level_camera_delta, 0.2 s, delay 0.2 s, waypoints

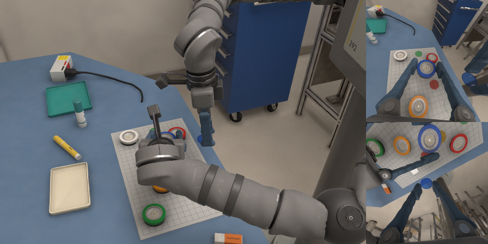R 61 570 631, 12 99 -2, 5 1 100, 30. L -46 603 658, 0 50 87, 100 0 0, 53. Camera 692, 0 64 77, 100 0 0

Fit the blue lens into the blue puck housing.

R429484542501502500491 L519498505500504500490
